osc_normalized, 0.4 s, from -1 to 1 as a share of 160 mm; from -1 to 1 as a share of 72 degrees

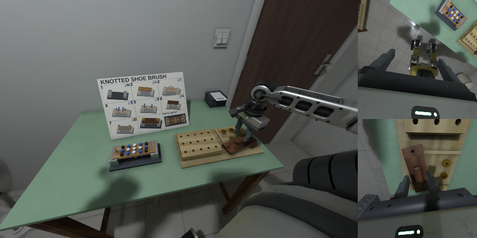R 283 -467 88, 1 0 -100, 100 -10 1, 42. L 304 156 407, 0 0 -100, 0 -100 0, 110. Base. Head -31 39. Camera 113 -44 472, 67 -40 -63, -52 -86 0

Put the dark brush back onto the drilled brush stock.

[-0.001, -0.005, -0.022, 0.000, 0.000, 0.000, 0.24, 0.000, 0.000, 0.000, 0.000, 0.000, 0.000, -1.00, 0.000, 0.000, 0.000, 0.000, 0.000]
